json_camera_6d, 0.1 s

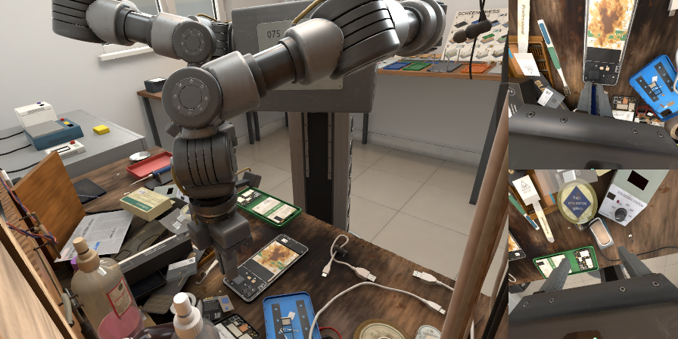R -81 5 723, 11 88 46, -68 -27 68, 88. L -43 168 512, 11 88 47, 59 32 -74, 8. Base. Camera 425, -11 -88 -47
{"right": {"position": [-0.081, 0.005, 0.723], "rotation": [-0.722, 0.395, -0.568, -0.683, -0.271, 0.679], "gripper": 0.088}, "left": {"position": [-0.043, 0.168, 0.512], "rotation": [0.802, -0.357, 0.479, 0.586, 0.319, -0.745], "gripper": 0.008}, "base": [0.000, 0.000, 0.000]}

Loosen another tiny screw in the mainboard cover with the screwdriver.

{"right": {"position": [-0.082, 0.006, 0.723], "rotation": [-0.722, 0.395, -0.568, -0.683, -0.272, 0.678], "gripper": 0.088}, "left": {"position": [-0.043, 0.171, 0.514], "rotation": [0.575, -0.440, 0.690, 0.810, 0.189, -0.554], "gripper": 0.000}, "base": [0.000, 0.000, 0.000]}
